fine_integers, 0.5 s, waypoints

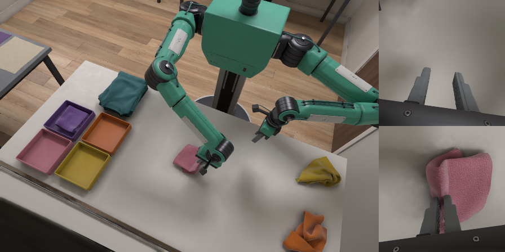R 587 47 59, 0 -35 -94, -1 -94 35, 7. L 426 235 183, 14 -20 -97, -98 14 -17, 35. Base. Camera 976 118 1049, -47 -17 -86, -41 91 4
58748,4698,5859,27849,-129,62,735,42640,23491,18300,20107,-23507,3913,3456,0,0,0

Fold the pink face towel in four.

58778,7121,4168,27619,-129,28,525,42634,23446,18316,20105,-23507,3913,3456,1,1,0
